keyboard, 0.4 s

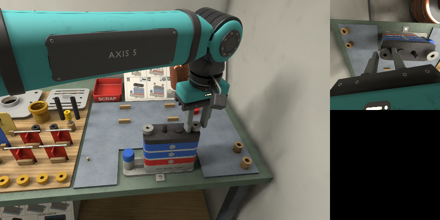R 97 358 394, 0 100 0, -92 0 -38, 35. Camera 512, 3 63 78, 100 -5 0

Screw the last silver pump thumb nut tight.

> q47
